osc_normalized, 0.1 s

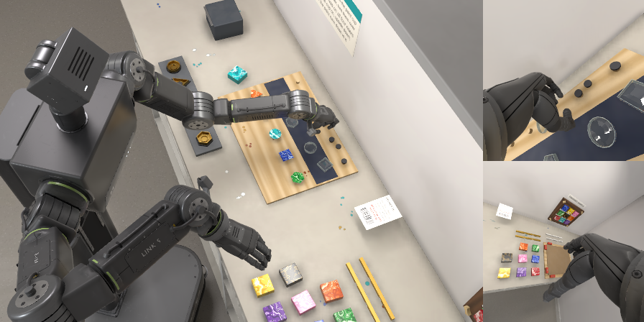R 474 -165 449, 0 0 -100, 100 0 0, 81, tips 13 -10 103, 18 89 104, 3 90 105, -11 90 102, -24 88 86. L 581 450 46, 0 0 -100, -79 -61 0, 14, tips 14 -21 91, 14 -59 91, 5 -36 62, -8 -34 55, -18 -33 50. Base. Camera 598 -602 1531, -14 51 -85, 97 24 -2

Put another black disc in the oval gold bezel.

[0.002, -0.002, -0.001, 0.000, 0.000, 0.000, -1.00, 0.000, 0.000, 0.000, 0.000, 0.000, 0.000, 0.000, 0.000, 0.000, 0.000, 0.000, 0.000, 0.000, 0.000, 0.000, 0.017, -0.005, -0.046, 0.000, 0.000, 0.000, 0.65, 0.000, 0.000, 0.000, 0.000, 0.000, 0.000, 0.000, 0.000, 0.000, 0.000, 0.000, 0.000, 0.000, 0.000, 0.000, 0.000, 0.000, 0.000]
